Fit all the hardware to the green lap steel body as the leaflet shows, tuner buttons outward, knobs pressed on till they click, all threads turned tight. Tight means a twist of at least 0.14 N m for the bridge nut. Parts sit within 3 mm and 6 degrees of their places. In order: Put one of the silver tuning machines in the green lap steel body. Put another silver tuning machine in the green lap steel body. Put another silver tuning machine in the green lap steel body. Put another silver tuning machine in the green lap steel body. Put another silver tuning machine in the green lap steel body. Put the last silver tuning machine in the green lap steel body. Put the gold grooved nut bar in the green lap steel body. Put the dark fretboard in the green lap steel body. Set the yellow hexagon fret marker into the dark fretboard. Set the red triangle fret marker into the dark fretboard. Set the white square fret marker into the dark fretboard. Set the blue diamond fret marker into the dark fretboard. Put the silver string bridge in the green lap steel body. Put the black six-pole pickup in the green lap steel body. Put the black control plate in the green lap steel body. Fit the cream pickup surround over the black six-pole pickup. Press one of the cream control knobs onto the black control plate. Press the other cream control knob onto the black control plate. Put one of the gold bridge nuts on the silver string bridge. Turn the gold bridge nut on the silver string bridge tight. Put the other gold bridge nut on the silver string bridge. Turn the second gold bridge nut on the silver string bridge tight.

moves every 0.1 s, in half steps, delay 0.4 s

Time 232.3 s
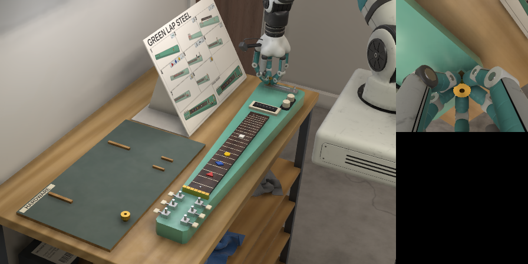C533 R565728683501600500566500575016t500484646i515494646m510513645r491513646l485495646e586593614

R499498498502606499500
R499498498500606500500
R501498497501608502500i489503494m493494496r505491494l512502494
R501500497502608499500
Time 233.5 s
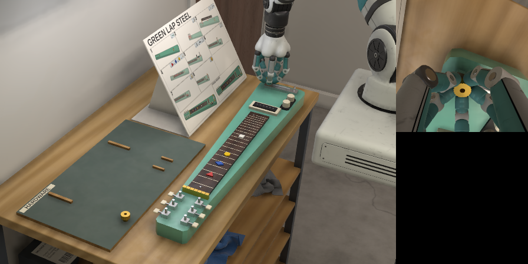C533 R565728683500600500551500414017t500484646i516495646m510514646r491512646l485495646e586593614

R501498497501438502500t500499500i500499500m501501500r500501500
R501498497501410502500t500499500i501499500l499500500
R501498497500396500500t500497500i502499500m502502500r499502500l498499500
R501498497500392500500r499502499
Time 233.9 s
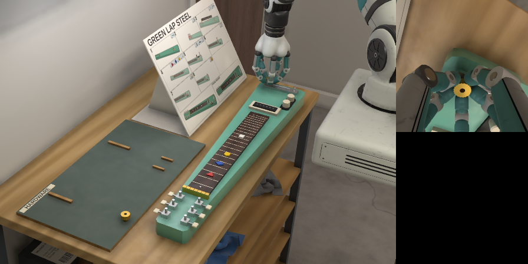C533 R565728683500600500560499420019t500483646i517495647m510515646r490513646l484494647e586593614

R501498497500392500500t500499500m501501500l498499500
R502496499500394500500t500499500i501500500r499502500l497500500
R502496499500394500500i501500500
R501498497501394502500t500499500
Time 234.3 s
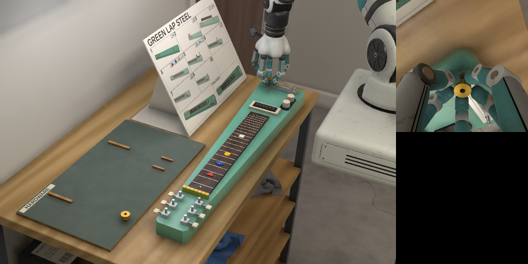C533 R565728683500600500593500464022t500481646i518494647m511516646r489515646l483494647e586593614

R501498497501394502500m500501501r499501501
R501498497500394500500
R501498497500392500500
R499498498500392500500
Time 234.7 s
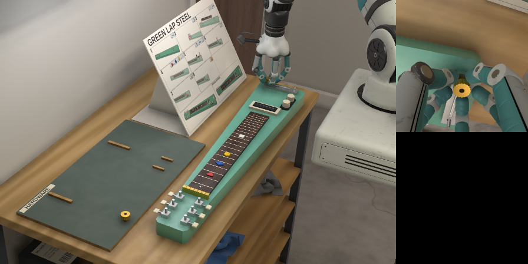C533 R565728683500600500586500550026t500479646i520494647m512517646r488517646l480493646e586593614

R501498497500394500500
R501498497500394500500
R501498497500394500500
R501496497500392500500
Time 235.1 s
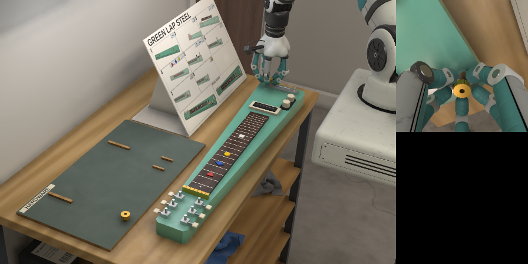C533 R565728683500600500525500597027t500479646i520494647m513518647r487518647l479493647e586593614

R501498497500392500500
R501498497500394500500
R499498498500394500500
R499496498501394502500
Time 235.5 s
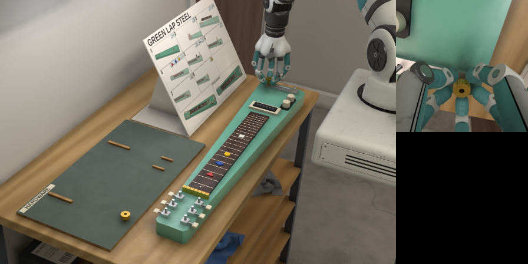C533 R565728683500600500458500591027t500479646i520494647m513518647r487518647l479493647e586593614

R501498497501394502500
R503498497500392500500
R501498497502392499500
R499498498502394499500
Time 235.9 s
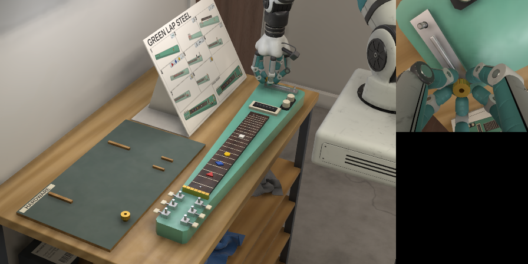C533 R565728683500600500403500524027t500479646i520494647m513518647r487518647l479493647e586593614

R501498497500394500500
R501496497500394500500
R501496497500394500500
R501498497500392500500
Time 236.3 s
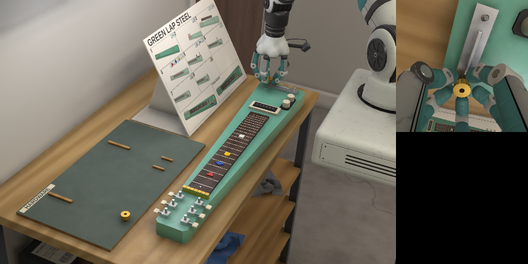C533 R565728683500600500414500448027t500479646i520494647m513518647r487518647l479493647e586593614

R501498497500412500500
R501498497500454500500
hold
hold
